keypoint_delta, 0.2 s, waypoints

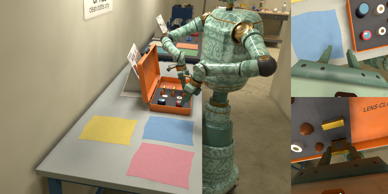R 289 652 1673, 26 96 -5, 18 0 98, 50. L 241 601 1330, -28 94 20, 56 0 83, 48. Base. Camera 726, 2 40 92, 100 -5 0

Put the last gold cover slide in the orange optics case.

R501512500499500510496500490 L499500500500500502501501501 B500500500
